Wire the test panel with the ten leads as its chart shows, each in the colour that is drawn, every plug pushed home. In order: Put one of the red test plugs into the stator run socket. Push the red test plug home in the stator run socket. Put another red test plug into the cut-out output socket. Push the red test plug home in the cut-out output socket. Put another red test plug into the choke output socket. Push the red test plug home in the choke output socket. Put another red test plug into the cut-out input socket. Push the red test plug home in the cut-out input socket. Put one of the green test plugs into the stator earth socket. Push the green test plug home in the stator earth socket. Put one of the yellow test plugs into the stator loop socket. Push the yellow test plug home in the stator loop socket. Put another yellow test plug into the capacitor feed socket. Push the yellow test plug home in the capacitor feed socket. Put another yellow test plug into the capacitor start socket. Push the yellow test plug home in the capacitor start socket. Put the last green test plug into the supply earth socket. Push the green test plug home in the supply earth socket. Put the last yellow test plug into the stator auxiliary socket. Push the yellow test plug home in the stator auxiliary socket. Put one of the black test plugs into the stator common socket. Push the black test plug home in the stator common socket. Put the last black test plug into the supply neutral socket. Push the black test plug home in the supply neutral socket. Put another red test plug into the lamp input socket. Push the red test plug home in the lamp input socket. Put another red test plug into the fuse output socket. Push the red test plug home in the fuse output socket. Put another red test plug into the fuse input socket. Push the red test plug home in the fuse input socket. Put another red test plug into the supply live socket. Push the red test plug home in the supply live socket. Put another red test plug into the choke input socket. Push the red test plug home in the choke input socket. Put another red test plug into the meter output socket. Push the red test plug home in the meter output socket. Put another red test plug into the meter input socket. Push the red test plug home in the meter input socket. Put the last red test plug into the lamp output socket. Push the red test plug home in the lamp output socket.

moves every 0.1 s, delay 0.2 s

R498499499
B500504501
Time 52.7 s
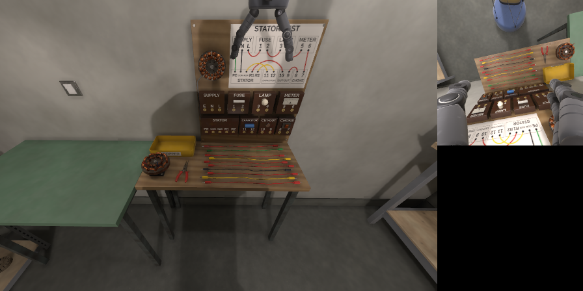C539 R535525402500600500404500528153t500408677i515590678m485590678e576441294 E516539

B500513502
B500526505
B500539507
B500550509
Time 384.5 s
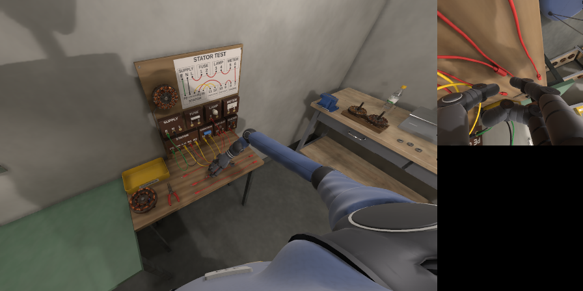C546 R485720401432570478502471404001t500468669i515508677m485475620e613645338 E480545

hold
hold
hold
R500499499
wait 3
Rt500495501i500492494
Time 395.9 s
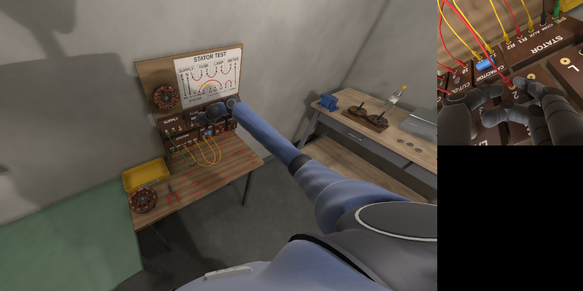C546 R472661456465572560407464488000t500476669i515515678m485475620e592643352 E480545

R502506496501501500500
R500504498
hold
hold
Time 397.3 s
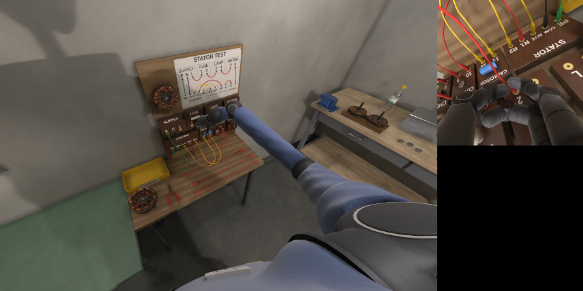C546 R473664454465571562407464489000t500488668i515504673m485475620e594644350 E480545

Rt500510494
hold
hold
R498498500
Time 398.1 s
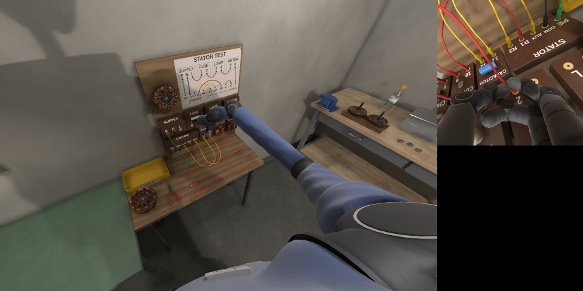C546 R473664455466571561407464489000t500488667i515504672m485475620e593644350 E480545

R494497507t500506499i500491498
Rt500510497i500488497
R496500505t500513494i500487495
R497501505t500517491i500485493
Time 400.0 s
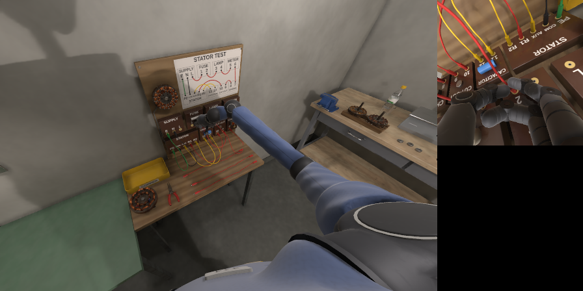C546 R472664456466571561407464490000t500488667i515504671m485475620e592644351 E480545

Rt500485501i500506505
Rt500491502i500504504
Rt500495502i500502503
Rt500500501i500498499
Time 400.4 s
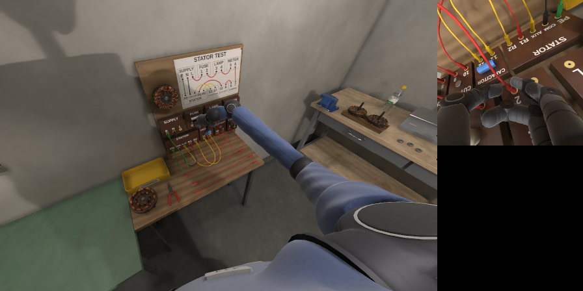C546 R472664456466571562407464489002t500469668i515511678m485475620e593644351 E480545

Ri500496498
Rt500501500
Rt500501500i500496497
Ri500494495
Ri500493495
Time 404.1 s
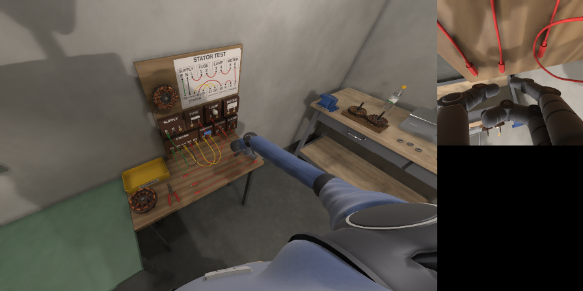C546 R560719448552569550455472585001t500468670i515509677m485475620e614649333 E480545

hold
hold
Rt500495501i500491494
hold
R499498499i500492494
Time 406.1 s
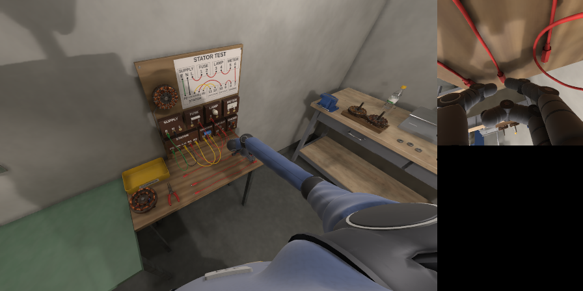C546 R560725449559570539473471592001t500463671i515498669m485475620e602656333 E480545

R500500499
Rt500501497
hold
Rt500498499
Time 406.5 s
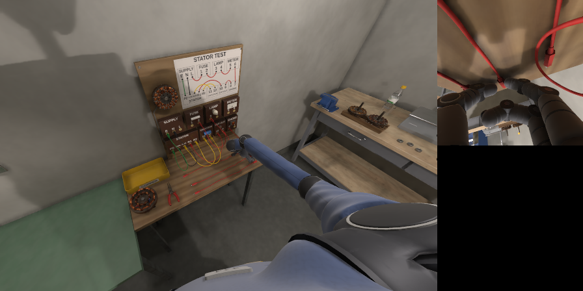C546 R560727449560571538475472593000t500464670i515498669m485475620e601656334 E480545

Rt500518499
Rt500515502i500499501
Rt500515501
Rt500516499
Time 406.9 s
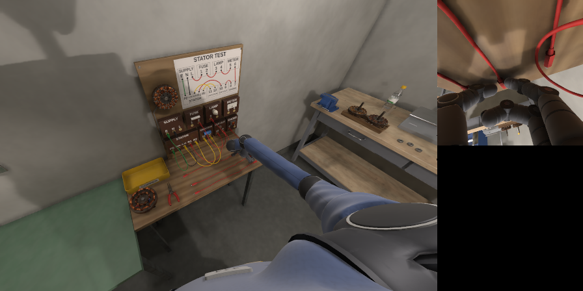C546 R560728449560571538475472593000t500472668i515498669m485475620e601656333 E480545

Rt500519496i500498499
Rt500519494i500495497
Ri500490494
Ri500483490
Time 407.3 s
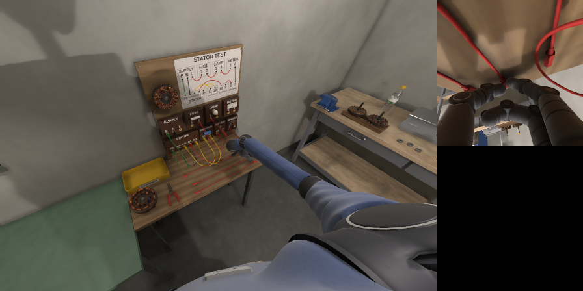C546 R560727449560571538475472593000t500483672i515504672m485475620e601656334 E480545

hold
hold
R499498498
R499497498
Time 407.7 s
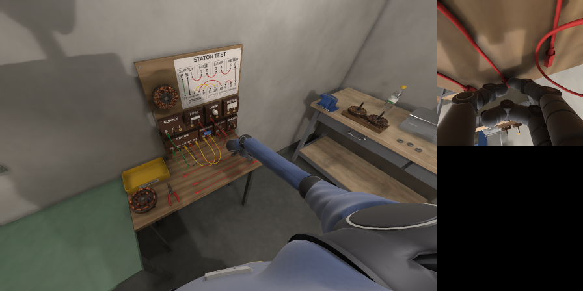C546 R560727449560571538475472593000t500484672i515505672m485475620e601656334 E480545

R499496499
R500495499
hold
R499495499
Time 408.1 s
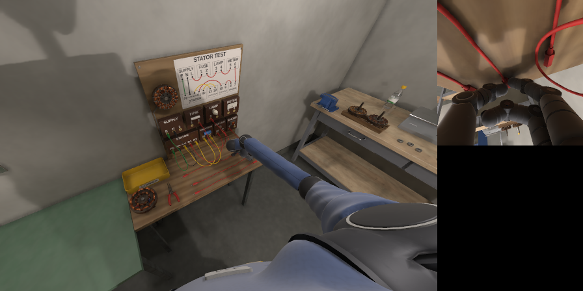C546 R560727449560571538475472593000t500484672i515505672m485475620e601656333 E480545

R499492499
R499491499
R500493499
hold
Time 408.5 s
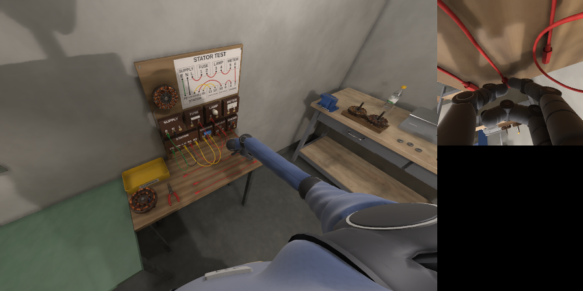C546 R560725449560571538475472593000t500484672i515505672m485475620e601657333 E480545

hold
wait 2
R499498498
Rt500511495i500490495
Rt500517493i500484492
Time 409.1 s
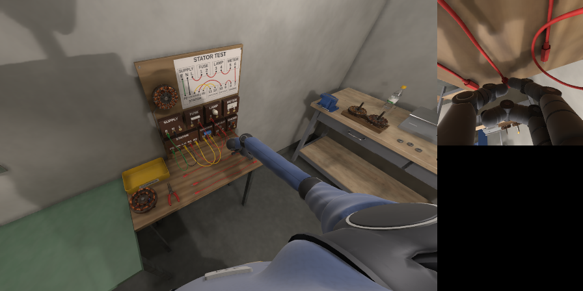C546 R560724449560571538475472593000t500484672i515505672m485475620e601657332 E480545

Rt500520491i500483490
Rt500523490
Rt500523490
Ri500483490
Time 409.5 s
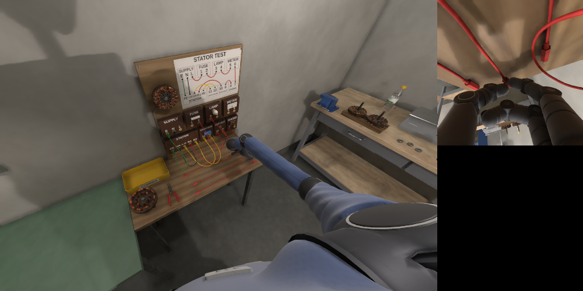C546 R560724449560571538475472593000t500486673i515506673m485475620e601657332 E480545

hold
hold
hold
hold
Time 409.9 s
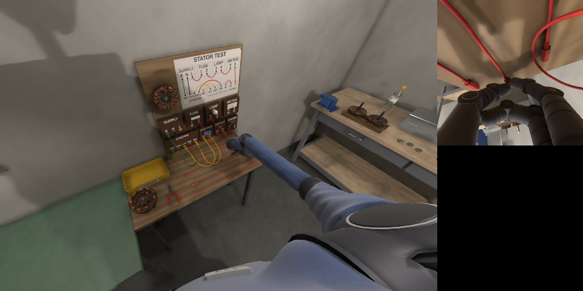C546 R560724449560571538475472593000t500490674i515509674m485475620e601657332 E480545

R495489495500498500500
R489479489500496500500e498507493
R481472480500492500500e498512486
R474469474500489499500e498515481
R470466470500487499500e497517478
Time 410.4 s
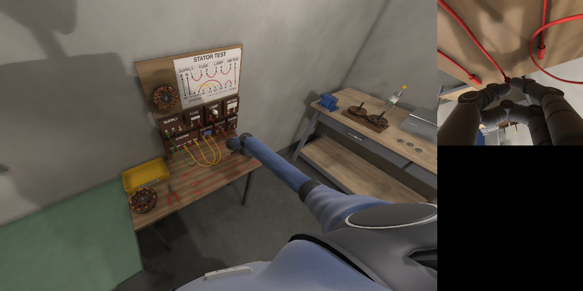C546 R557719446558571540471472591000t500490674i515509674m485475620e600659330 E480545

R469465470500487499500
R468465470499487499500
R468465470499487499500
R469465470500487499500
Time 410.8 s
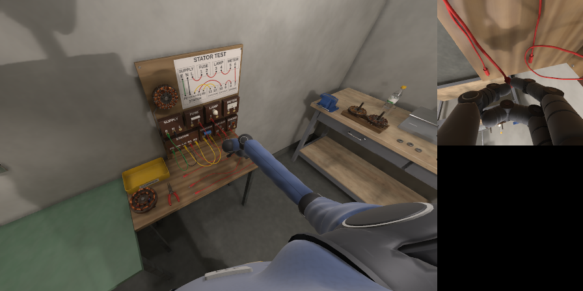C546 R545705435549571550454472584000t500490674i515509674m485475620e599667320 E480545

R469465470500487499500
R467465471500486499500e477519477
R465466473499485499500e473517479
R462470483499483499500e476511490
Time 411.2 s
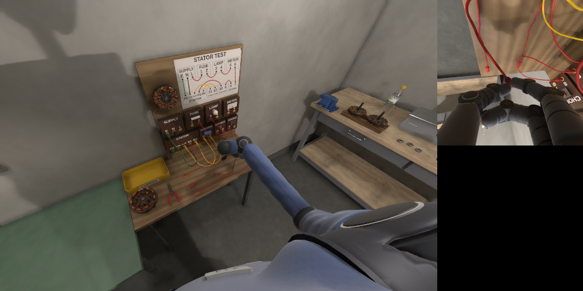C546 R532691423539571558438473574000t500490674i515509674m485475620e593675309 E480545

R459476493500482499500e480505500
R459480501500481499500e482501508
R459482504499481499500e482499510
R459483504499481499500e481499511
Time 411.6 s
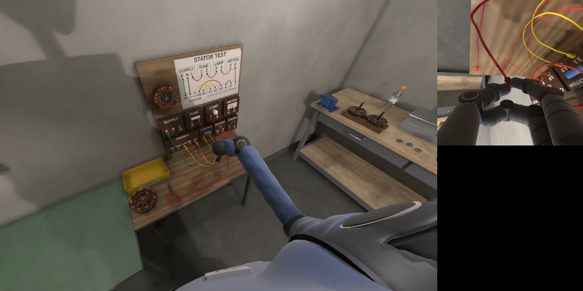C546 R514679419521572566420474554000t500490674i515509674m485475620e580681304 E480545

R459483504500481500500e479500510
R459483504500481500500e483499510
R459482505500481500500e484498510
R459482507500480500500e475499508
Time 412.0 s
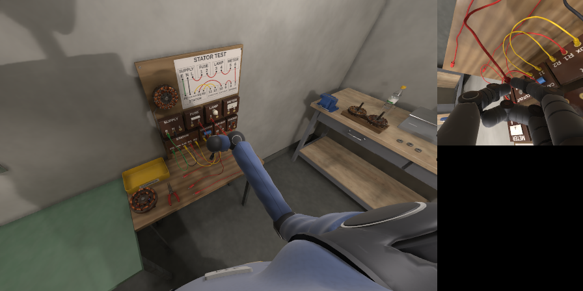C546 R498673421506572569409476533000t500490674i515509674m485475620e573681306 E480545

R459483509500480500500e469500507
R460485514500482500500e471496511
R463487520500484500500e477491520
R468490525500487500500e492484531
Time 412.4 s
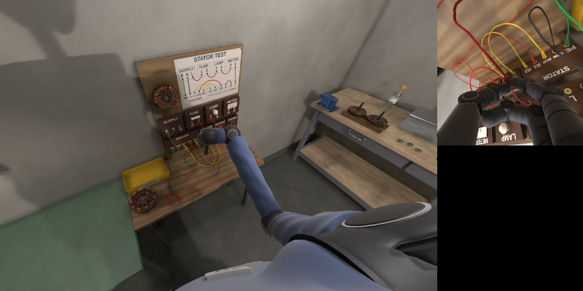C546 R481667425487573567403476507000t500490674i515509674m485475620e560682309 E480545

R475493528500489500500e507480537
R481496526500492500500e516480535
R487497522500494500500e518483530
R491497515e515487522
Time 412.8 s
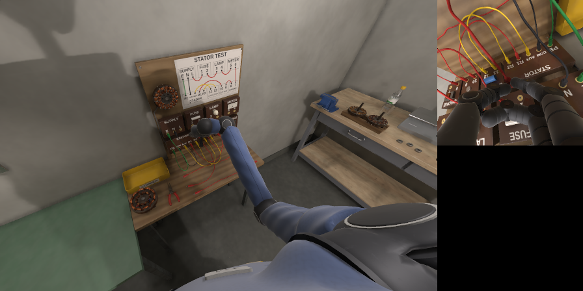C546 R468664436476573564403477489000t500490674i515509674m485475620e553677319 E480545

R494498510500498500500e513491515
R496498504e510495509
Re508497505
hold
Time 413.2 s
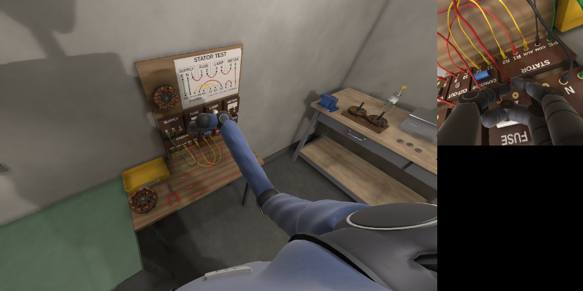C546 R464664442473573562404477485000t500490674i515509674m485475620e556671328 E480545

hold
hold
hold
R499494507501499501500
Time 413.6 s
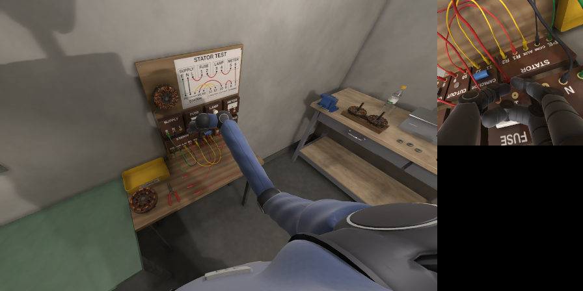C546 R464664442473573562404477485000t500490674i515509674m485475620e557671329 E480545

R498490515
R497490516
R493494512
R493497508
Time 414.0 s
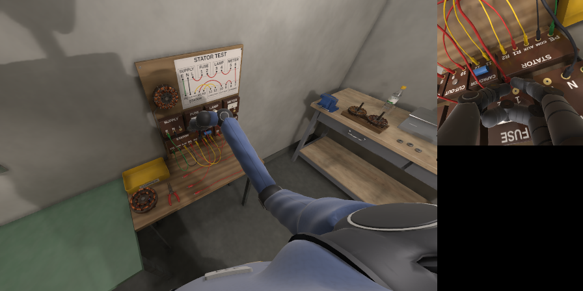C546 R464662447472573563404477484000t500490674i515509674m485475620e559669332 E480545

R495496506
R496497505
R496497505
hold
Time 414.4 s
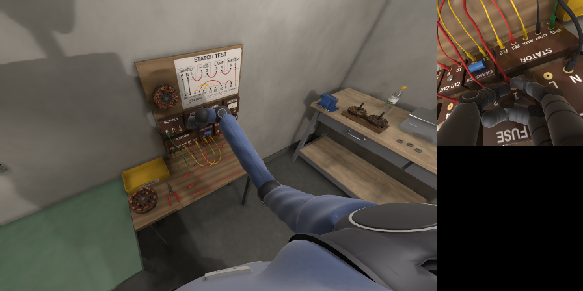C546 R461662451472573563404477484000t500490674i515509673m485475620e558666336 E480545

hold
hold
hold
hold
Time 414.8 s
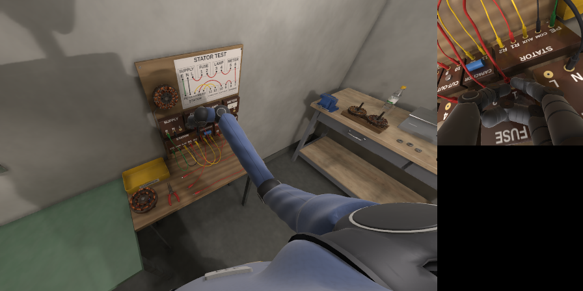C546 R461662452472573562404477484000t500490674i515509673m485475620e558665337 E480545

R499498499t500487501i500507501
Rt500488500i500513504
Rt500488499i500517506
Rt500488499i500506504
Rt500490498i500497501
Rt500496498i500493500
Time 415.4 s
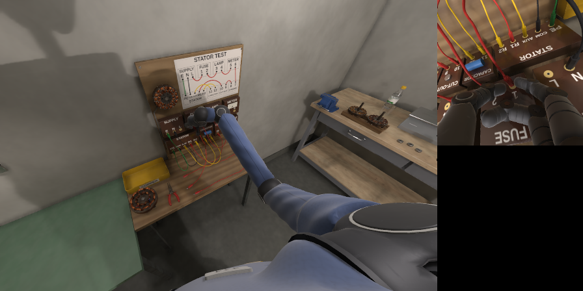C546 R461662452472573563404476484000t500479674i515520677m485475620e558665337 E480545

Rt500502497i500494500
Rt500505497
hold
hold
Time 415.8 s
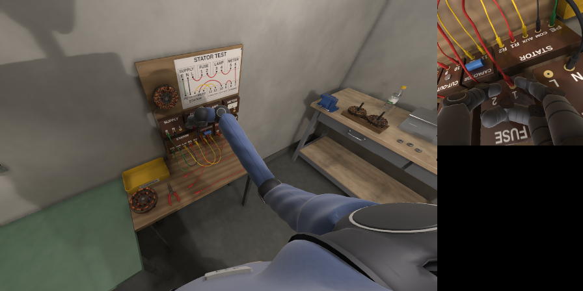C546 R461662452471573563404476484001t500473671i515517678m485475620e558665337 E480545

hold
hold
R501498495501501500500
R502498491502502500500
R503500488502503501500
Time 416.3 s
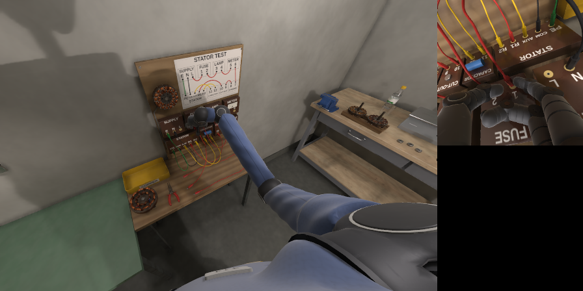C546 R461662452471572563404476484000t500476669i515515678m485475620e559665337 E480545

R503504488502503501500
R503506491502502501500
R502506496
hold
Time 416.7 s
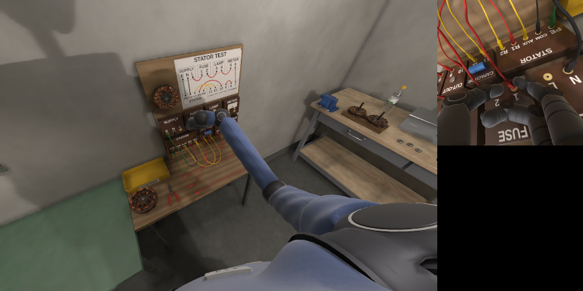C546 R462663448474570566404476487000t500476669i515515678m485475620e568665335 E480545

hold
hold
hold
hold
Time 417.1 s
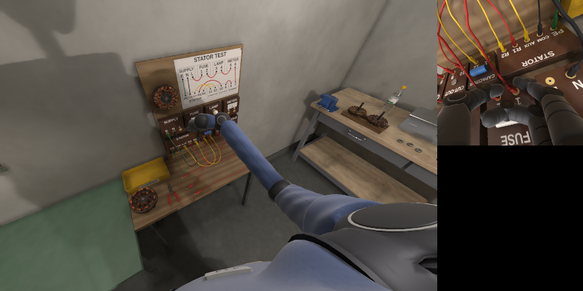C546 R463664448474570566404476487000t500476669i515515678m485475620e570665335 E480545

R500499498
hold
hold
hold
Rt500513499i500486493
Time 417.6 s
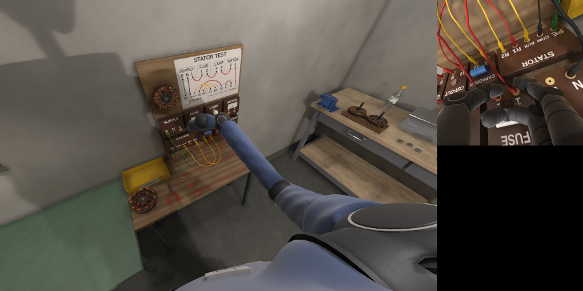C546 R463665448473570566404476487000t500476669i515515678m485475620e570665335 E480545

hold
Rt500510500i500488494
Rt500505500i500494497
Rt500508496i500490494
Rt500508495i500486492
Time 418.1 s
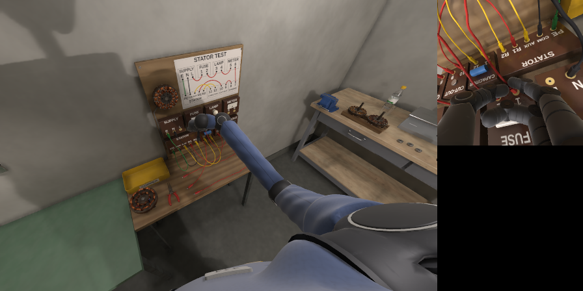C546 R463665448473570566404476487000t500486669i515505673m485475620e570665335 E480545

Ri500484490
Rt500507495i500483490
Rt500508495i500483490
Rt500509494
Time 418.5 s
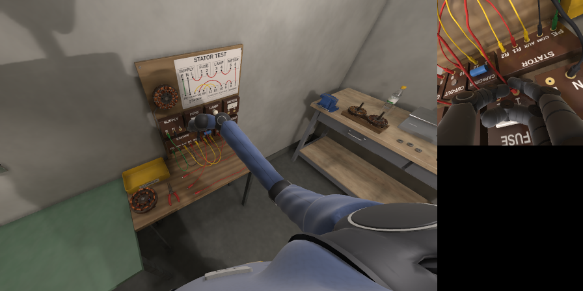C546 R463665448473570566404476487000t500488668i515504672m485475620e570665335 E480545

hold
hold
R498498501
R497498504
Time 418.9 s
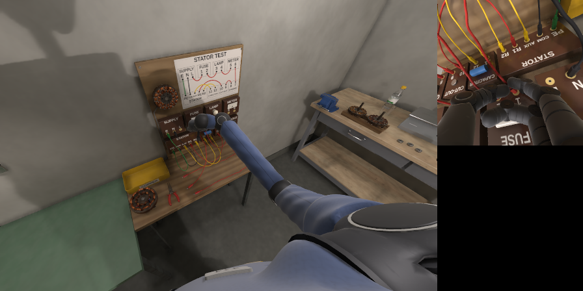C546 R463665448473570566404476487000t500488667i515503672m485475620e570665335 E480545

R496498505
R495498506500501501500t500504500i500495498
R494497507t500508499i500493497
R494497507500500500500t500512497i500491497
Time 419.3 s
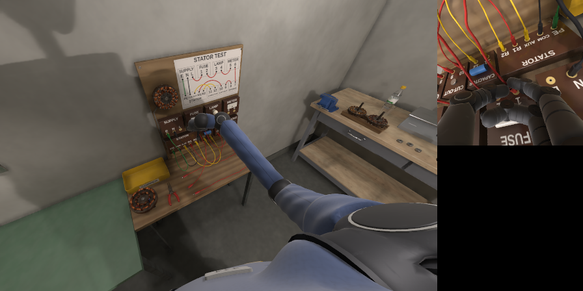C546 R462664449474570566404476487000t500487666i515503671m485475620e569664337 E480545

R495499507t500515495i500488496
R495501507t500518492i500487495
R497501505t500518491i500485494
R496501505
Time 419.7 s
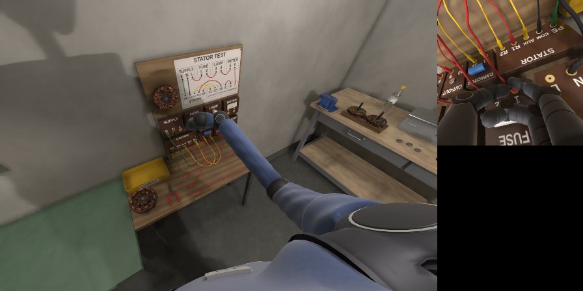C546 R461664451474570566404476488000t500488668i515504672m485475620e568664338 E480545

hold
R496499505
R497499504
R498499502
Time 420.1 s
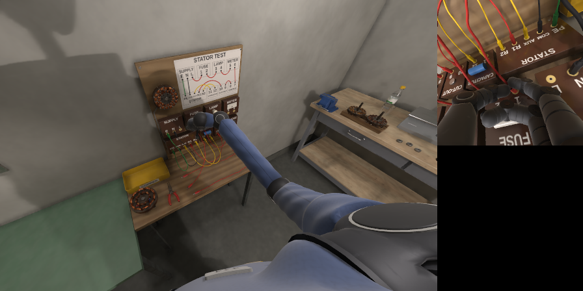C546 R461665451474570566404476488000t500489668i515504673m485475620e567664338 E480545

R498500500
R498499500
R498499500
hold
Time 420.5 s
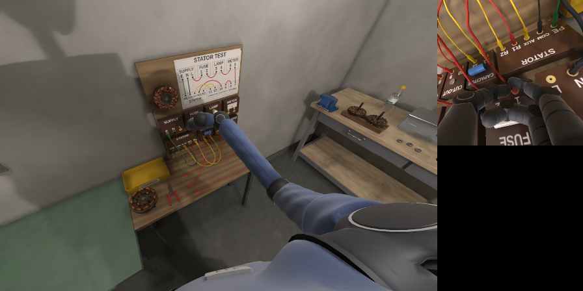C546 R461665450474570566404476488000t500490668i515505673m485475620e568664337 E480545

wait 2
Rt500485502i500504503
Rt500487501i500507505
Rt500489499
Rt500488499i500508505
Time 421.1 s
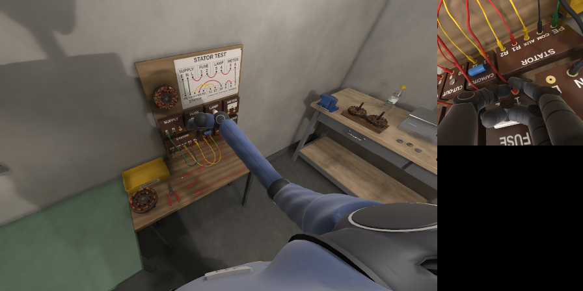C546 R461665450474570566404475488000t500486668i515505675m485475620e568664337 E480545

Rt500487501
Rt500491502i500499499
Rt500496502i500496497
Ri500495497
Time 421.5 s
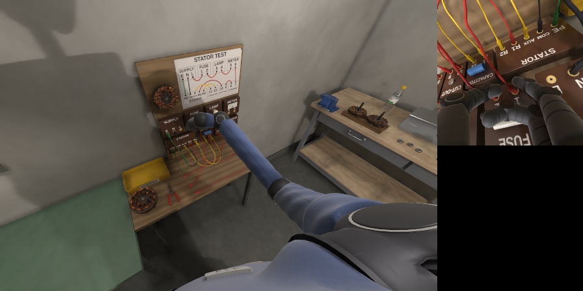C546 R462665450474570566404475488002t500470668i515514680m485475620e569664336 E480545

Rt500500501i500496498
Ri500494497
R500498499i500493496
Ri500492496
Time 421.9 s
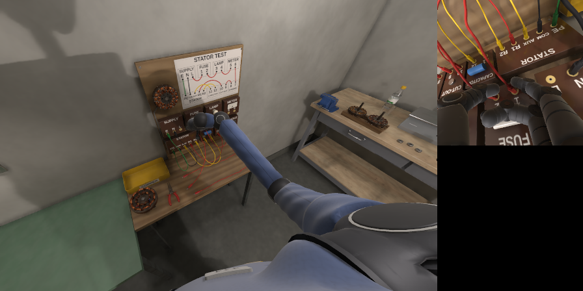C546 R461665450474570566404475488002t500468670i515510677m485475620e569664337 E480545

hold
Ri500496500
Ri500500502
Ri500504504
